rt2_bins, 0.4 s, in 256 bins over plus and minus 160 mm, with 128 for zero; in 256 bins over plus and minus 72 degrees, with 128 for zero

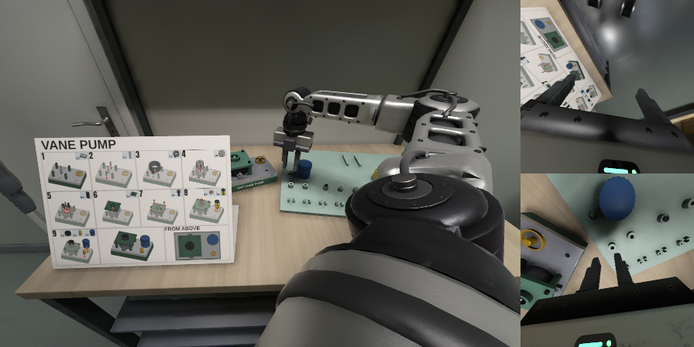R 331 -535 97, 0 0 -100, -97 -23 0, 26. L 402 39 288, 0 0 -100, 0 100 0, 110. Base. Head -52 36. Camera 94 -69 438, 50 -64 -59, -79 -62 0

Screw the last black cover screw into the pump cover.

0 71 97 111 128 128 211 196 128 128 128 128 128 128 0 128 128 128 128 128
